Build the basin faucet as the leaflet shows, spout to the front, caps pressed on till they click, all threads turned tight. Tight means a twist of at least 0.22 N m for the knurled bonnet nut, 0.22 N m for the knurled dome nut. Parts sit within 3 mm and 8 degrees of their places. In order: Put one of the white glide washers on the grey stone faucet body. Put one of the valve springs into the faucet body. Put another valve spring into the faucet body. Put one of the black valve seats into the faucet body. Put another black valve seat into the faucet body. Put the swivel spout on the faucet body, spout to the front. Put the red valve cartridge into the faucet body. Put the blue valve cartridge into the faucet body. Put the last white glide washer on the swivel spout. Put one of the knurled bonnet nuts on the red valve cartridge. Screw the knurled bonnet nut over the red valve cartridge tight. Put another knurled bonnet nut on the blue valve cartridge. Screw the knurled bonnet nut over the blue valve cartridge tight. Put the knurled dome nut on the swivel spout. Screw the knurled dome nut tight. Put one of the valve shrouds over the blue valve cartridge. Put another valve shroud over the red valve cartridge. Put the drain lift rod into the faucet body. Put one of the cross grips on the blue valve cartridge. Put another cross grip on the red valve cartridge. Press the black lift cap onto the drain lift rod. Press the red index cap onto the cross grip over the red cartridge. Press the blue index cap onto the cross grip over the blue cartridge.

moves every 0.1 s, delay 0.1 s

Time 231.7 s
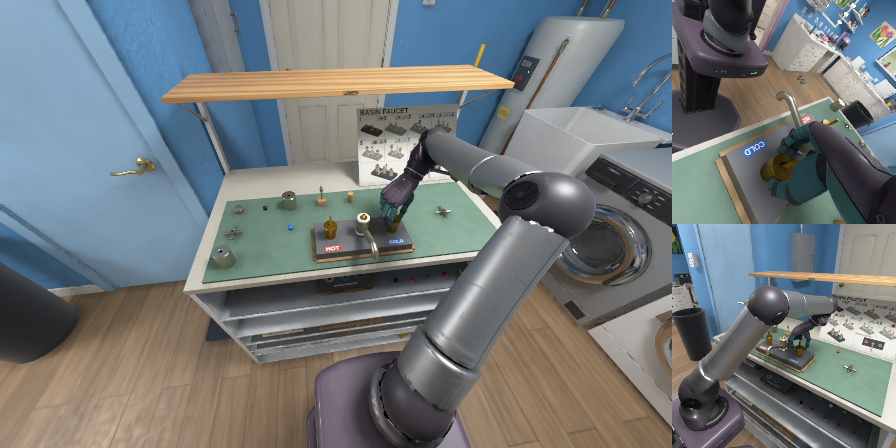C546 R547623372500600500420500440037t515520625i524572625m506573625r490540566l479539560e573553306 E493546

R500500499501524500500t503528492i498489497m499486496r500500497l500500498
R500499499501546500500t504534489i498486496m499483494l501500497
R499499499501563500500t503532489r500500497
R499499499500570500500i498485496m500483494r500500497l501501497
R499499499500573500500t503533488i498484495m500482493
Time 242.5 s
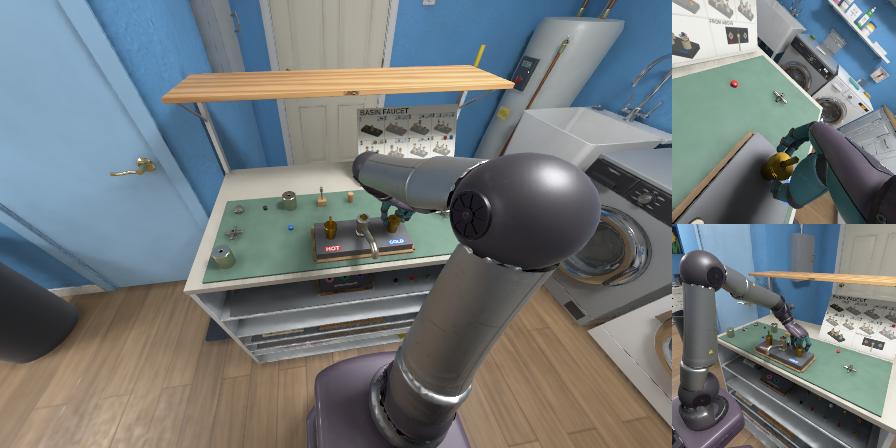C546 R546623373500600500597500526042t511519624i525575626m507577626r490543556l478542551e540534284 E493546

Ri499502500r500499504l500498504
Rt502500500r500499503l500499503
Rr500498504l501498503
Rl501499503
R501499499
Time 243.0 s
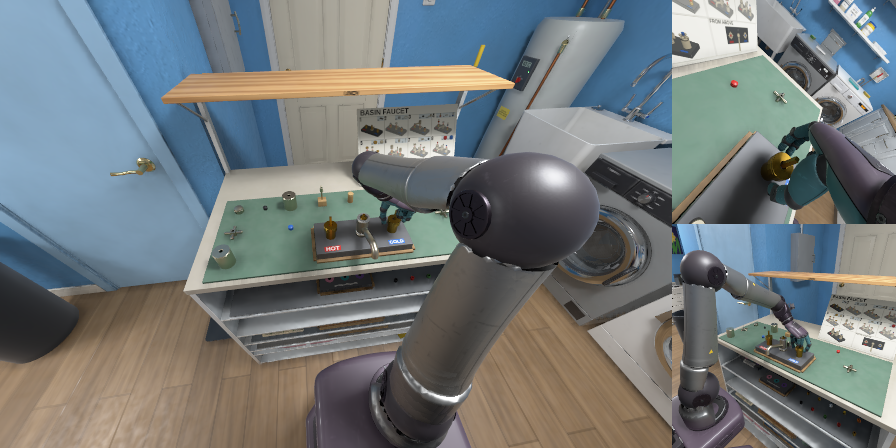C546 R546623373500600500597500525048t515515624i524578626m506578626r490540563l479538557e540534285 E493546

R501497499r500500502
R501491499r500501501l500500501
R500482499r500501501
R496469500500499500500l500501501
R488460501500496500500l500501501
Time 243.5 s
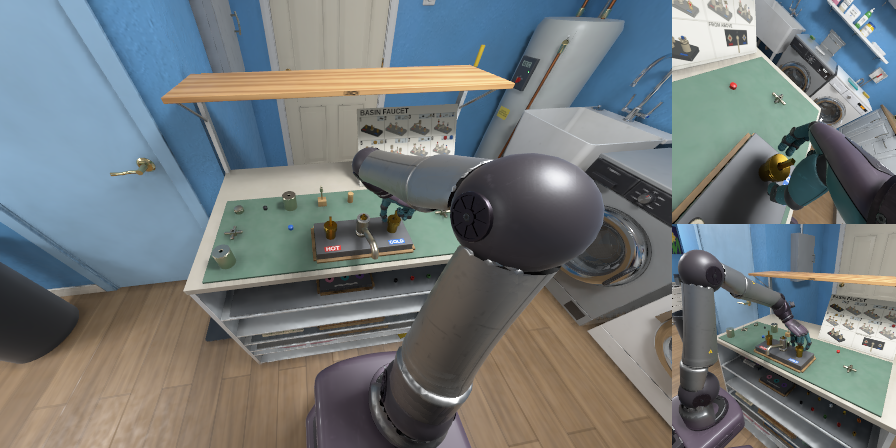C546 R546620373500600500597500525048t515515624i524578626m506578626r490540565l479538559e540534284 E493546

R471459505500491500500
R454465509500485500500
R441477513500481500500
R434489514500478500500
R431498515500477500500
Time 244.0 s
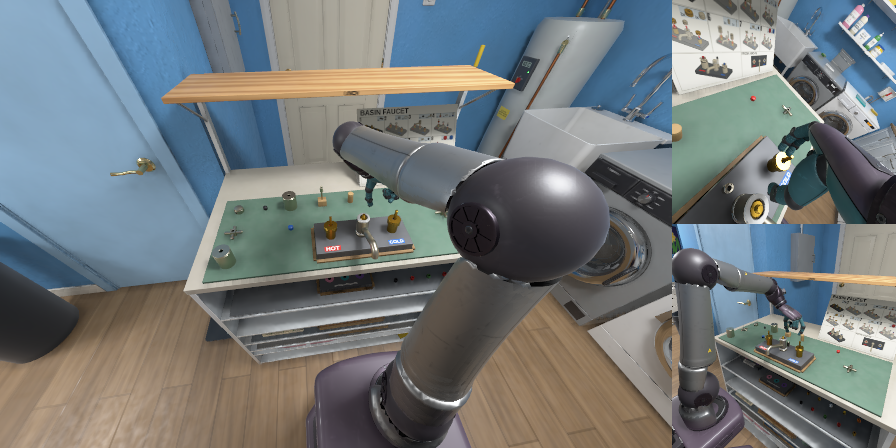C546 R531606376500600500591500541048t515515624i524578626m506578626r490540566l479539559e538534281 E493546

R429503515500477500500
R429506515500477500500
R429507515500477501500e492510530
R429508515501477501500e490511532
R430508515501478501500e488513533
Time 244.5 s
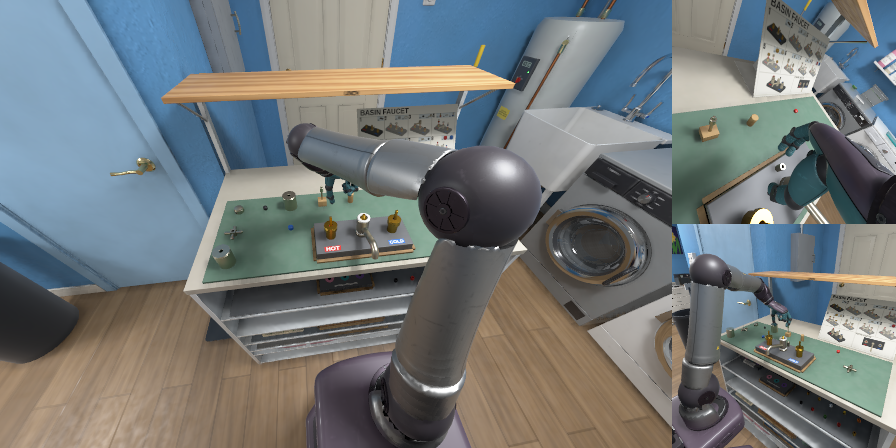C546 R502608383500600500573500569048t515515624i524578626m506578626r490540566l479539559e535536291 E493546

R430509514501477500500
R431509514500477500500
R430510515500477501500
R430510515500478501500
R430510515501478501500
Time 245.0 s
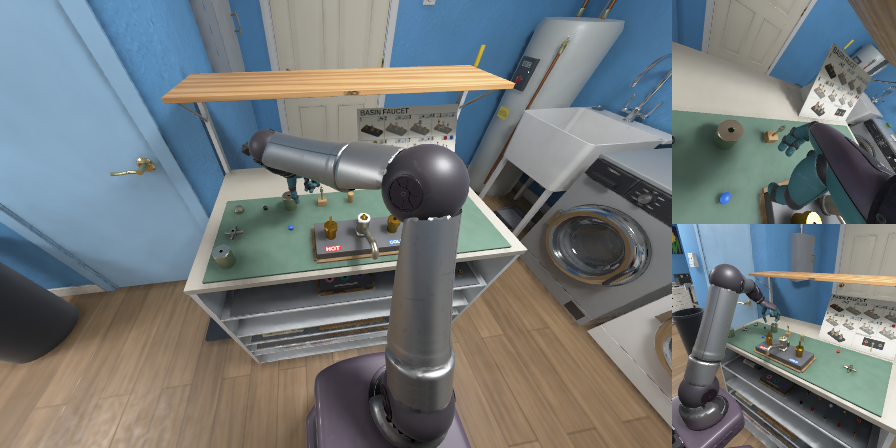C546 R473612390500600500547500588048t515515624i524578626m506578626r490540566l479539559e528542304 E493546

R431510515501477501500e472527532
R431511515501477501500e471530531
R431512515500477501500e468533530
R431513515500478501500e464535528
R431514514501478501500e461538525
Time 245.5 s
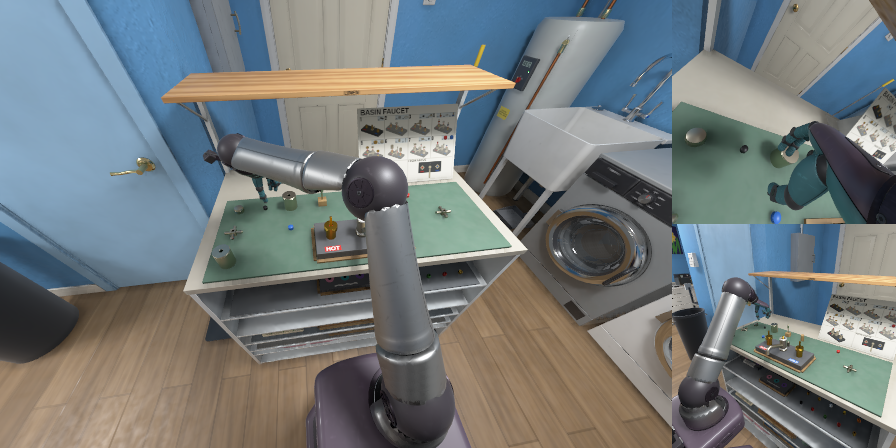C546 R444617396500600499516501599048t515515624i524578626m506578626r490540566l479539559e516553317 E493546

R433516515501478500500
R435519514501478500500
R442522513501481501500
R451523511501484501500
R467521507501489501500
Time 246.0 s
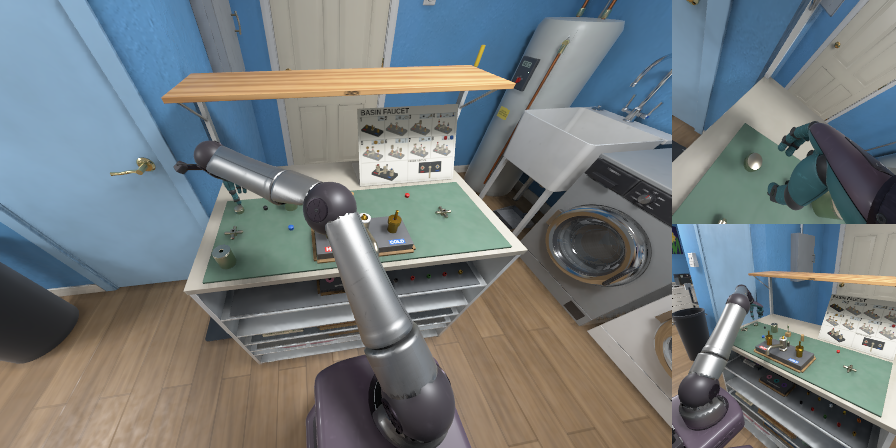C546 R417625402501600500487501599048t515515624i524578626m506578626r490540566l479539559e499571326 E493546

R480518504501493501500
R491511502
hold
hold
hold
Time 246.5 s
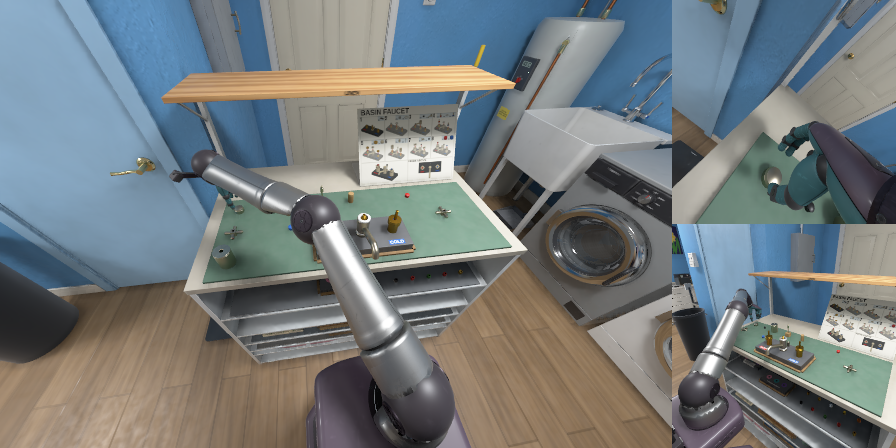C546 R409630404500600500478500598048t515515624i524578626m506578626r490540566l479539559e492580327 E493546

hold
hold
hold
R503498499
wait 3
R502499498
R504501497
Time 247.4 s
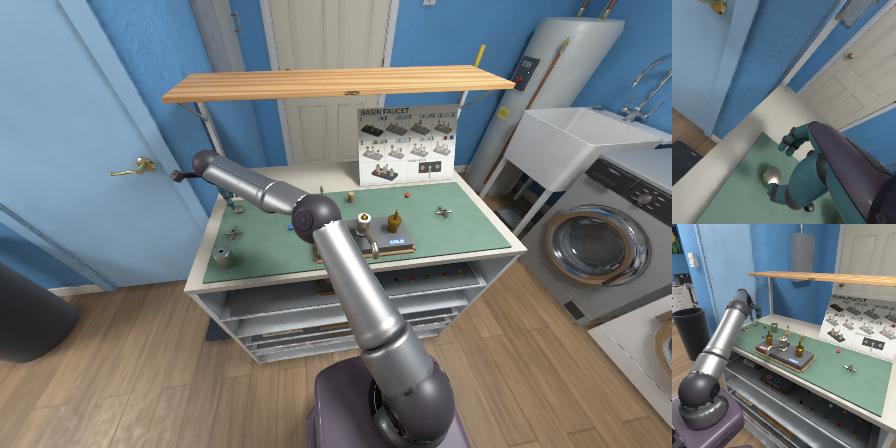C546 R410630404500600500478500598048t515515624i524578626m506578626r490540566l479539559e492579327 E493546

R507505495
R508512495
R507518496
R505519497
R503516498
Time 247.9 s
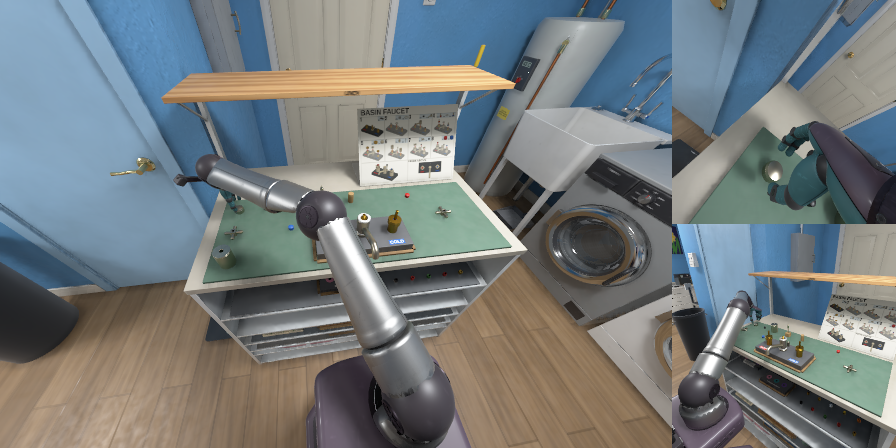C546 R411634403500600500479499598048t515515624i524578626m506578626r490540566l479539559e495577328 E493546

R502512499
R501509499
hold
R501502499
hold
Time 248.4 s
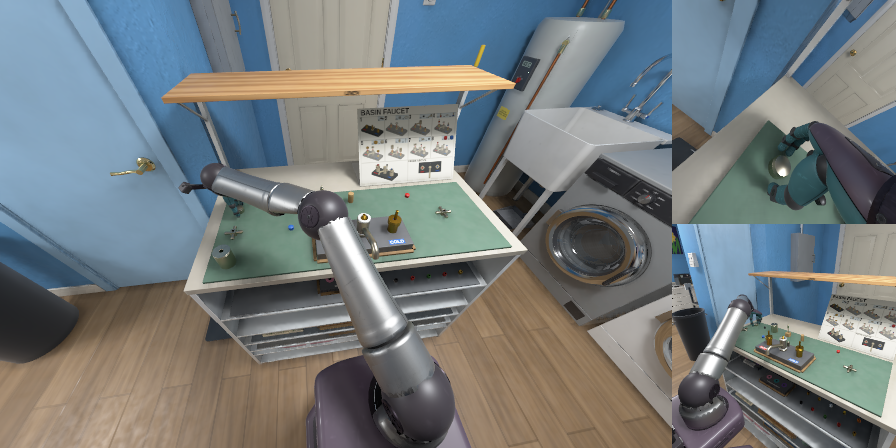C546 R412639403500600500478500598048t515515624i524578626m506578626r490540566l479539559e496578328 E493546

hold
hold
Rt500512500i500488500m500487500
hold
Rt500511500m500492499
Rt500499500i500495500m500499499
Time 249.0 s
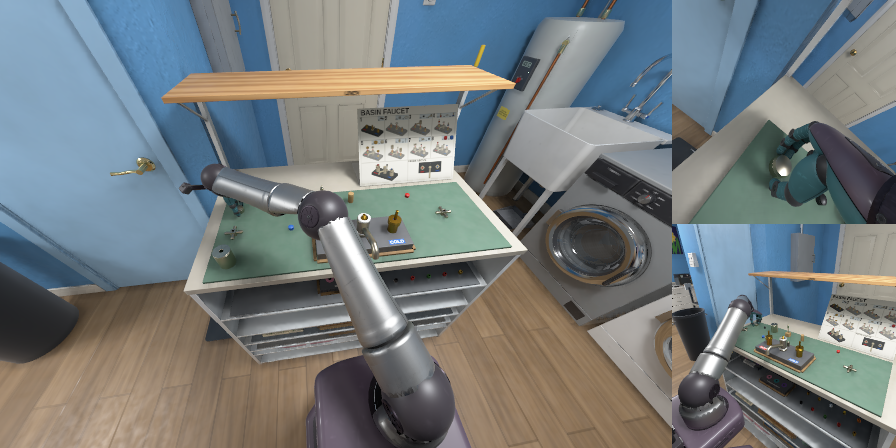C546 R412640403500600500478500598030t515524624i524569626m506569626r490540566l479539559e496578328 E493546

Rt501515496i499491498m500491497r500500499l500500499
Rt503531488i497484494m499483493r500500497l500500497
Rt504532488i497485494l501500497
Rt503526491i498488496m499487495r500500497
R502495499t502524492r500500497l501501498
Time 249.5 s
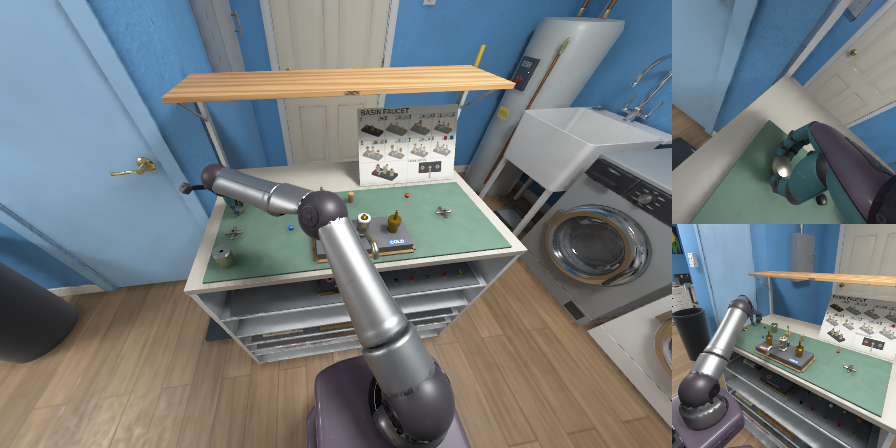C546 R412640403500600500478500598025t515526624i524566625m506567625r490540563l479539557e496578328 E493546

R502488499t501522493m500488496l500500498e501502502
R506478498500499500500t501521493i498488497r500500497l500500498e506495500
R514468496500498500500t501520494i498489497m501489496r500500497l500500498e514485499
R526460492500496500500t500519494i498490497m500490496l500501498e528471496
R539458487500495500500t500521494i498489497m500489496r499501498l500501498e542461493
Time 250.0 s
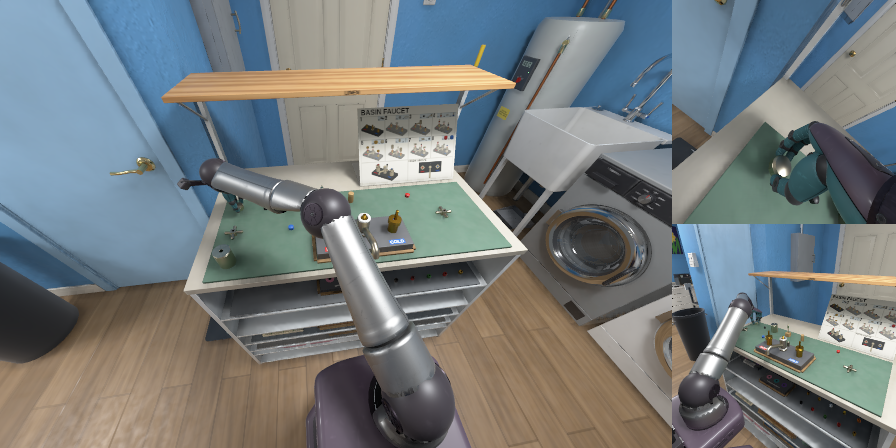C546 R413634402500600500478500597025t516526624i524567625m506567625r491540559l479540554e498576328 E493546

R550459484500494500500t501523492i498488496m500488495l500501498e553456489
R558464481500493500500t501525492i498486496m500487495r500501499e559456485
R561468480500492500500r500501499l500501499
R564473479499492500500t502527491m500486495
R565476479499492500500r500501499
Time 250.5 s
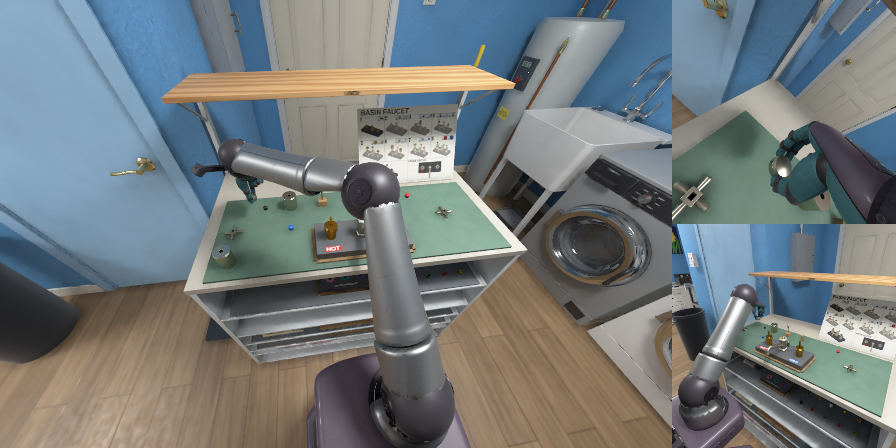C546 R432619396500600501469499595025t515526624i524566625m506567625r490541557l478541551e519558323 E493546

R566479479499492500500
R567482479500492500500t501525492i498487496m499487495r500502499e556475466
R567484479500491500500
R568486479499491500500t501524492i498488496
R568487479499491500500
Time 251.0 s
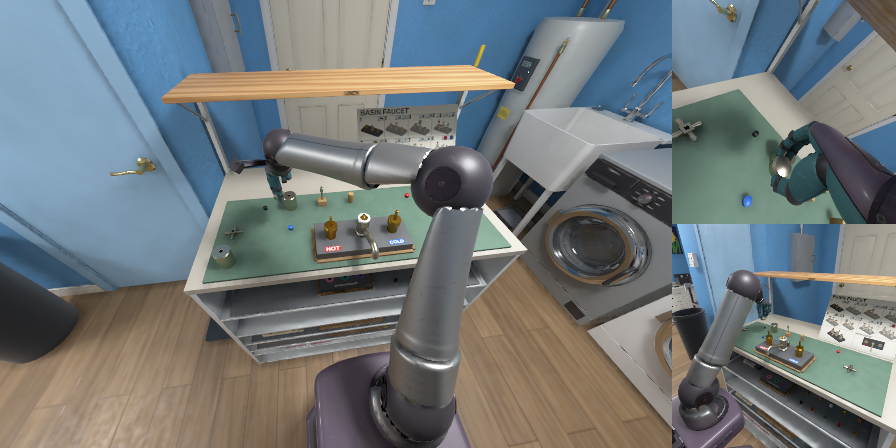C546 R459611388499600501459499591025t514526624i524566625m506567626r490543556l478542551e542546309 E493546

R568489479499492500500t502523492m500488495e546489458
R568491479500492500500e546494459
R568493478500491500500e548500462
R569495479500491500500t502525492m500487495e550505464
R568497479499491500500t502526491i499487496e553512467
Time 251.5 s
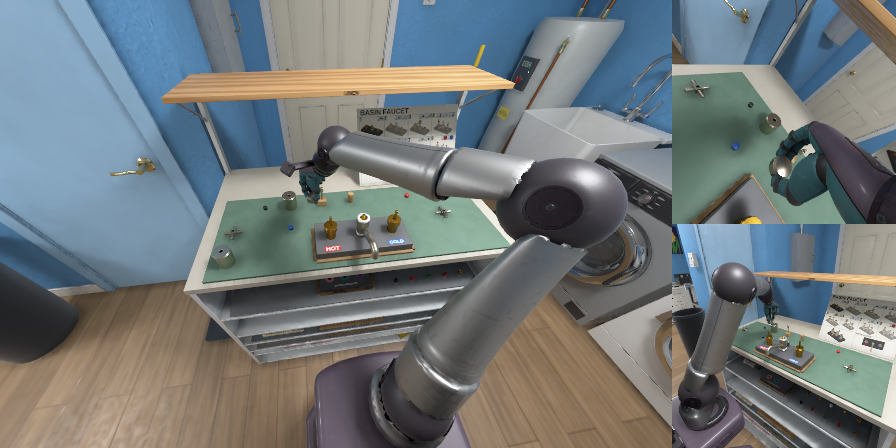C546 R486607380500600501448499585025t514526624i523566625m505567625r490543556l478542551e562541292 E493546

R568499479499491500500e554518469
R565501480499492500500e553522472
R559502482500493500500
R548504485500494500500
R534506489500495500500
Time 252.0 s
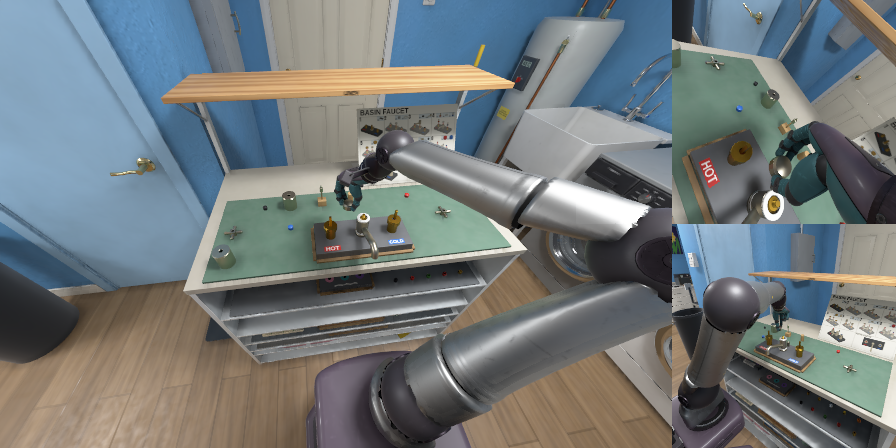C546 R513607371500600500438500579025t514526624i525566625m506567625r490543556l478542551e582547279 E493546

R521506493
Rt502525492
R504501498
hold
hold
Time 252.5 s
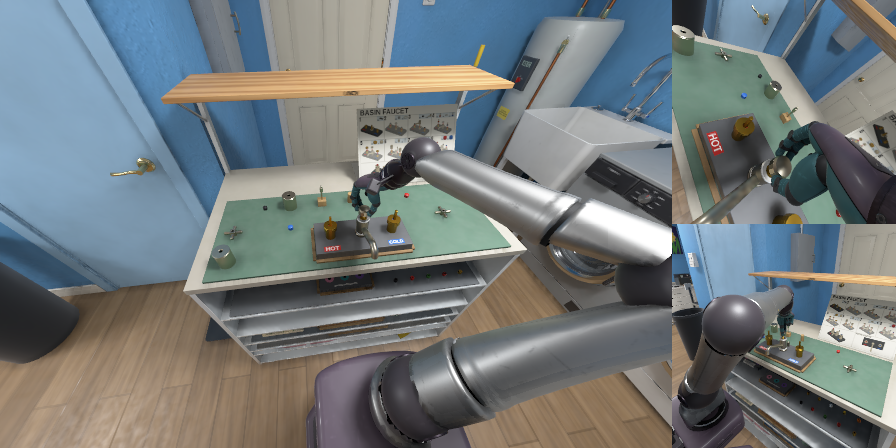C546 R522610369500600500435500576025t514526624i525566625m506567625r490543556l478542551e589552275 E493546

Rt502524492i497488496m500488495
hold
hold
R499500500
hold
hold
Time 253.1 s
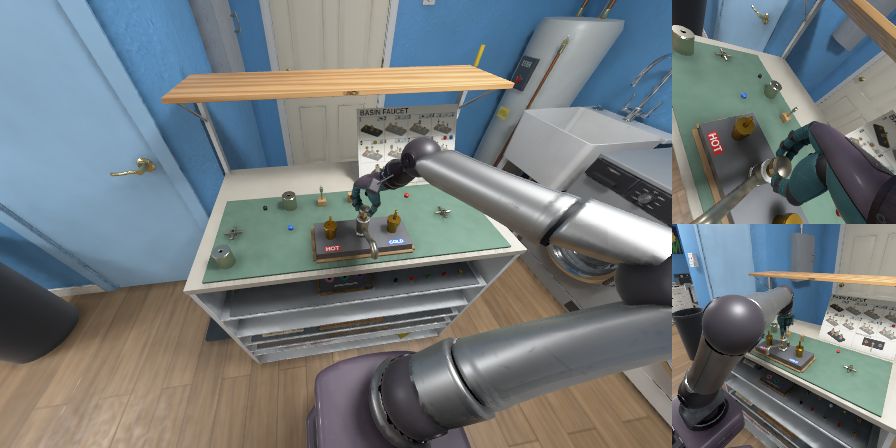C546 R522610369500600500435500576025t514526624i524566625m506567625r490543556l478542551e589552275 E493546

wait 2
R499501499
R499502499
R499503499
R500503499500501500500
R500503499500506500500
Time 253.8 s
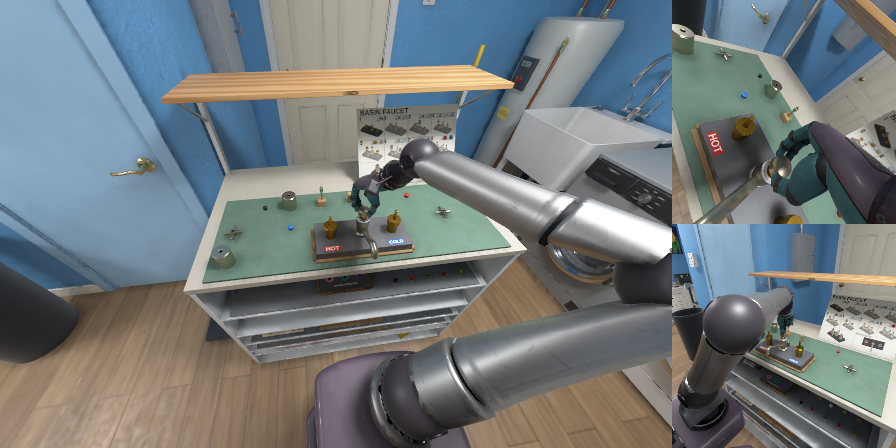C546 R521610369500600500435500576025t514526624i524566625m506567625r490543556l478542551e589552275 E493546

R500502499500511500500
R500501499500516500500
R500501499500519500500
R500501499500526500500
R500501499500531500500
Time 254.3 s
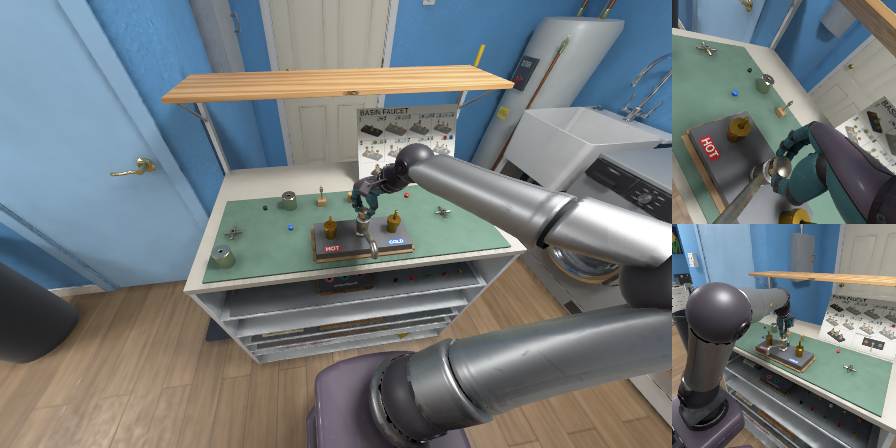C546 R522612369500600500448500585025t514526624i524566625m506567625r490543556l478542551e583546271 E493546

R499501499500525500500
R499501499500515500500
hold
Rt502526492i498487496m500487495
hold
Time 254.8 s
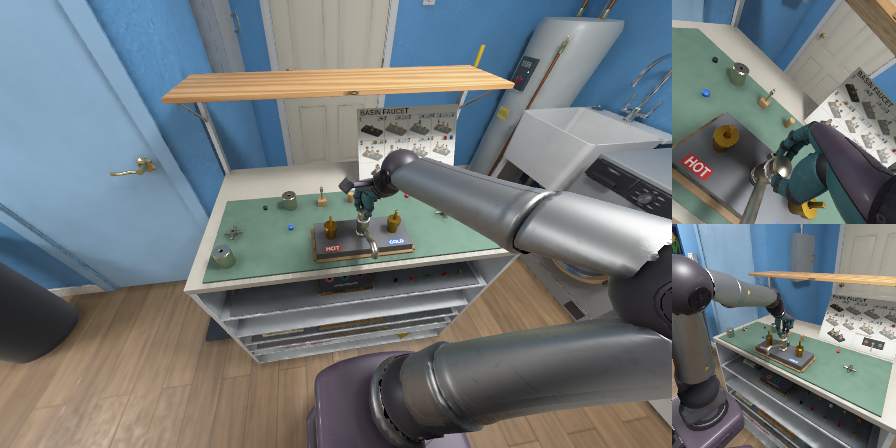C546 R521612369500600500475500597025t514526624i523566625m505567625r490543556l478542551e566537265 E493546

R500499499
Re508503502
Re519508506
Rt502524492e529513511
Re535517514
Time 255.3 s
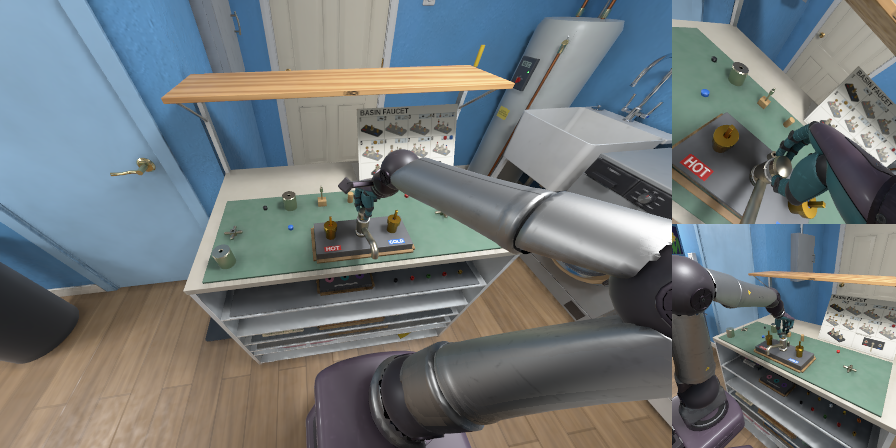C546 R521612369500600500475500597025t514526624i523566625m505567625r490543556l478542551e568538265 E493546

Re537520516
Re537523518
Re537526520
Re534526520
R500501499
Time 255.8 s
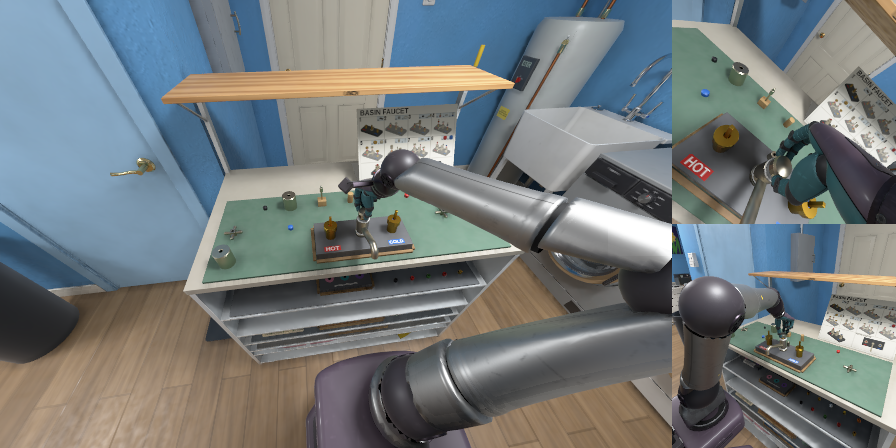C546 R521612369500600500475500597025t514526624i523566625m505567625r490543556l478542551e583546272 E493546

R500502499500505500500
R500502499500522499500e468477491
R500501500500542499500i499488496m501488495
R500501500500556499500e408451483
R500501500500560500500e402459491
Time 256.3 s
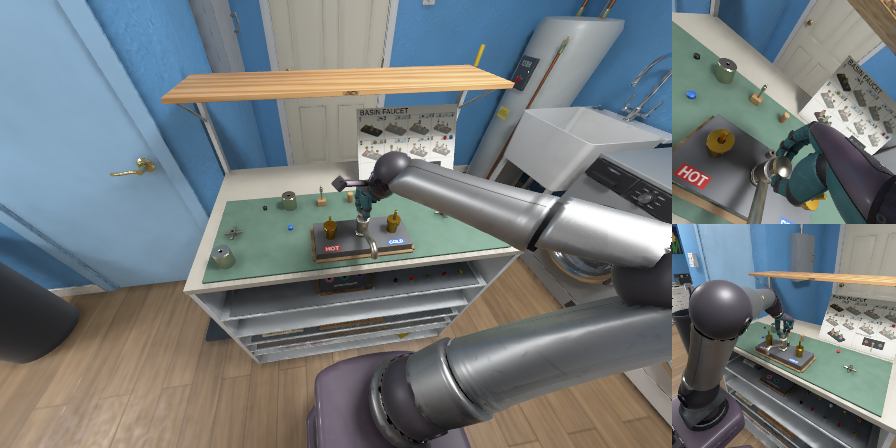C546 R521613369500600500494500600025t514526624i524566625m506567625r490543556l478542551e579544273 E493546

R500500500501555500500e423476503
R501499499501549500500t504525492m499487496e452489517
R501499499501544500500t505526491i497488496
R501500499500547500500
R501500500500553500500e500514560
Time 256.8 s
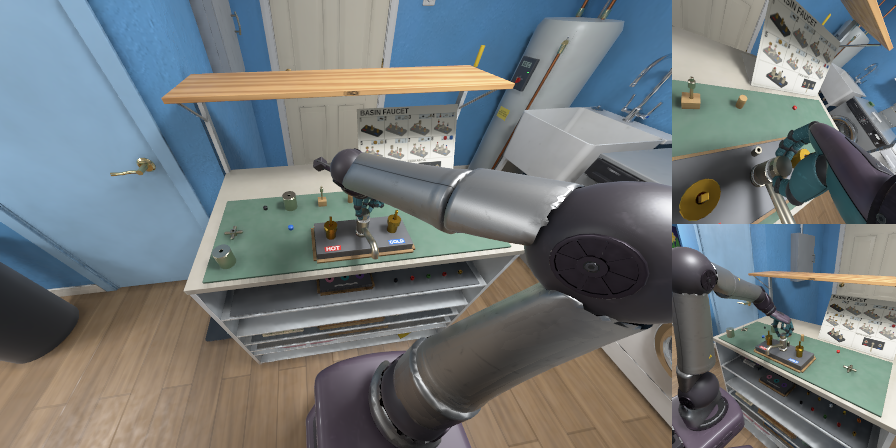C546 R522613369500600500564500577025t512526624i524565625m507568625r490543556l478542551e552534275 E493546

R501500500500559500500
R501500499500562500500e495523566
R502500499499564499500e485522557
R502500499499564500500t505526491m500486495e473517544
R501500498499550500500e472510527
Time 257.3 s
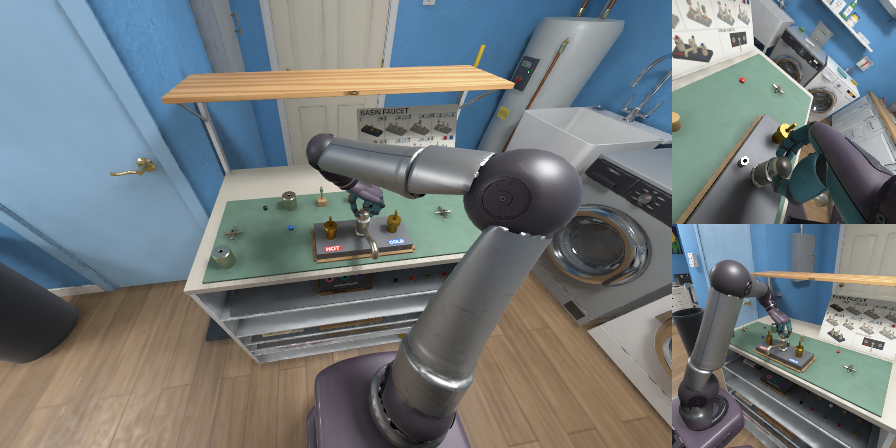C546 R522613369499600501600501506025t513526624i524566625m506567625r490543556l478542551e550541298 E493546

R501499499500530500500
hold
hold
hold
hold
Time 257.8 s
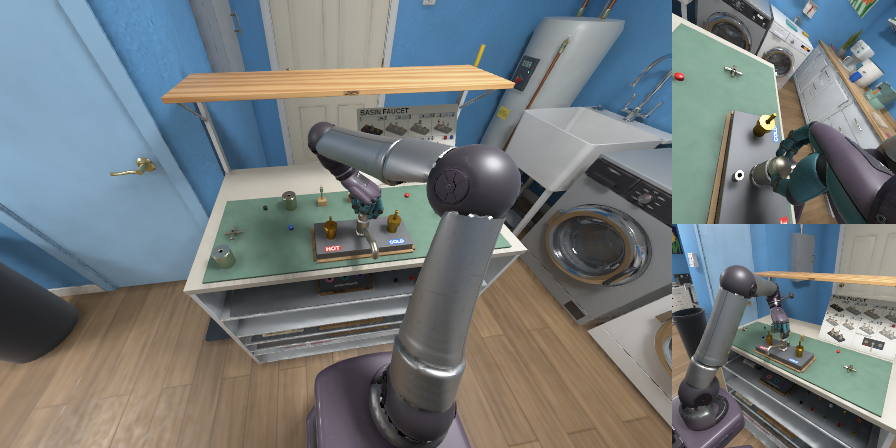C546 R522613369500600500593500462025t515526624i524566625m507567625r490543556l478542551e543543305 E493546

hold
hold
R501500499
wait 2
Rt502518495i499492498m499491497e497499499
R501500499500499500500t500504499i500498499m500498499
Rt500499500i500502500m500502500e493497496
Rt500497500i500504500m501504500
R500500499500498500500t500495500i500506500m500506500r500499501l500500501
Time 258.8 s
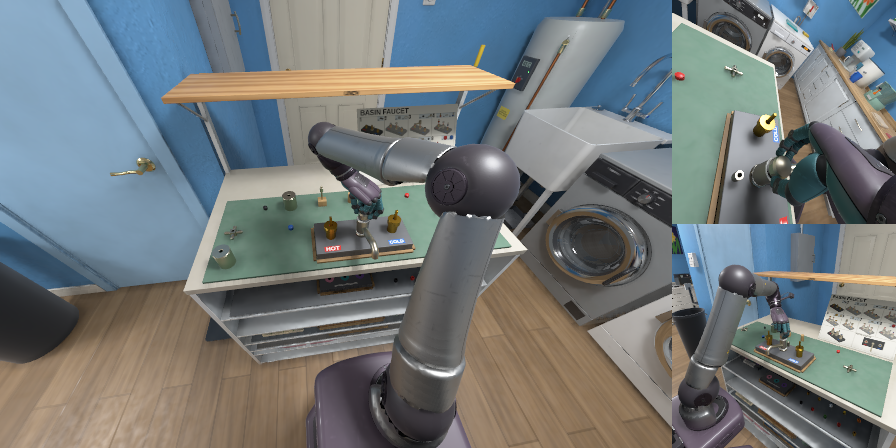C546 R522613369500600500593500463028t515524624i524567625m506568625r490543556l478542551e542543305 E493546

R501500499500495500500t500495500i499507500m500506500r500498504l500498504
R501499499500476500500t500497500i500504500m500503500r500499503l500499503
R500499499500454500500r500498506l501498505
R500499498500437500500r500499504l500500503
R500498498500429500500r500500504l500500503
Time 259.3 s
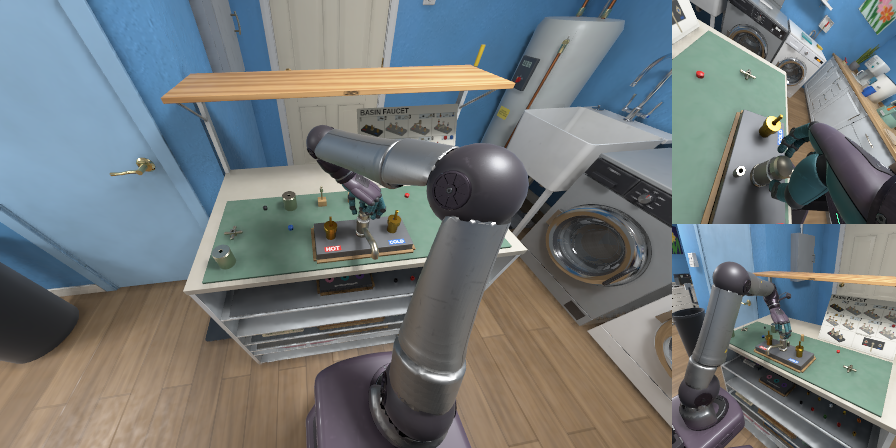C546 R522613369500600500599500484040t514519624i524574625m507574625r490541560l478540555e541540299 E493546

R500499498500427500500r500500502l500500502
R500499498501428500500r500500502
R500499497501435500500r500500502
R500499498502443500500r500500502l501500501
R500499499502449500500
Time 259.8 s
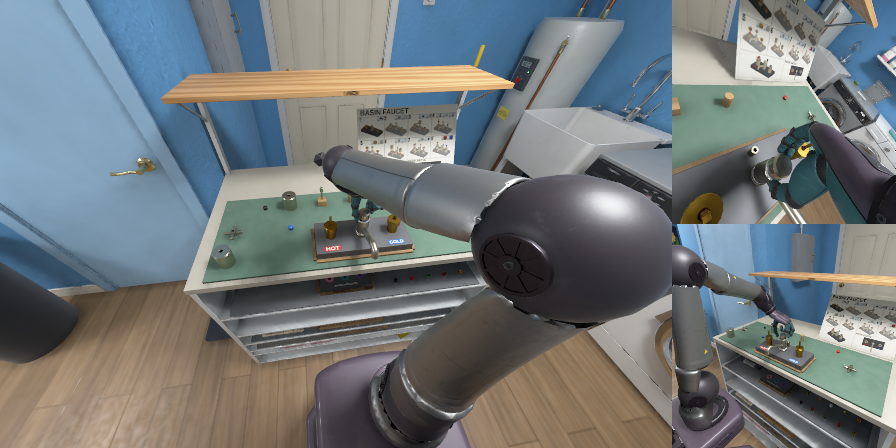C546 R522613369499600498567502574040t514519624i524574625m507574625r490541565l478539558e539532270 E493546

R501498500502454500500r500499501
R502498500502457500500
R503497500502460500500
R502498500501460501500
R502498500501459501500
